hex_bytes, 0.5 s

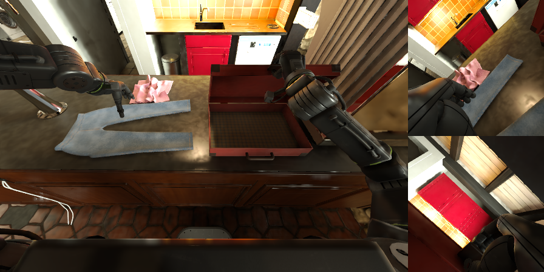R 232 213 453, 1 56 83, 0 -83 56, 10, tips 13 29 103, 17 52 105, 3 52 105, -10 52 102, -23 54 92. L -277 317 388, 0 100 0, 0 0 -100, 81, tips 13 10 103, 18 -89 104, 3 -90 105, -11 -90 102, -24 -88 86. Base. Head 0 52. Camera 552, 0 79 62, 100 0 0

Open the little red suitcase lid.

7FFAD09DB9E27F280DBF18047DF8068008008008008008008008008008008008007FB7FD802800800800000800800800800800800800800800800800800800800800800800800800800
